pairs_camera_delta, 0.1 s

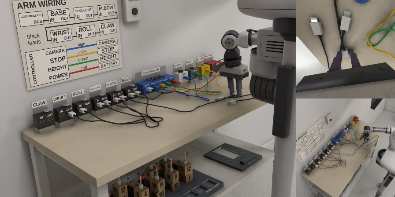R 360 -25 1435, 18 90 39, -62 -20 76, 26. Base. Camera 460, -6 -95 -31

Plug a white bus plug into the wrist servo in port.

position x=+0 y=+0 z=+0 rotation rx=+0.1 ry=-0.1 rz=+0.5 grip=-26
